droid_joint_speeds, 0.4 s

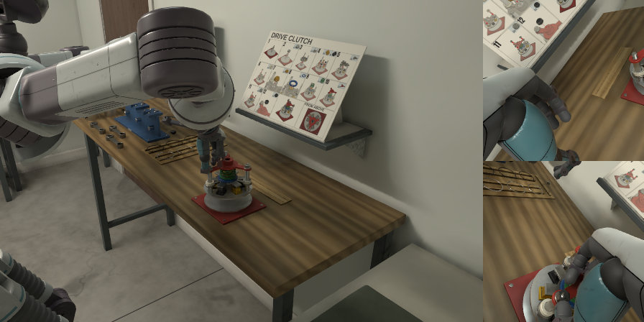R joints -19 119 24 135 62 -30 46, 540 -225 146, 0 -1 -100, 81 58 -1, 16, tips 24 33 133, 26 84 135, 9 54 93. L joints 101 47 -76 123 61 -72 45, 641 49 207, 0 1 -100, -85 52 0, 44, tips 22 -26 153, 33 -90 155, 9 -90 155. Torso joints 492. Base. Camera -63 -1185 702, 54 73 -42, 80 -60 0

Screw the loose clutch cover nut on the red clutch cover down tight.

[0.16, 0.27, -0.32, -0.17, 1.37, 0.52, -1.76, 0.87, 0.000, 0.000, 0.000, 0.000, 0.000, 0.000, 0.000, 0.000, 0.000, 0.01, -0.02, 0.00, 0.00, -0.01, -0.02, 0.01, 0.63, 0.000, 0.000, 0.000, 0.000, 0.000, 0.000, 0.000, 0.000, 0.000, 0.000, 0.000, 0.000, 0.000]
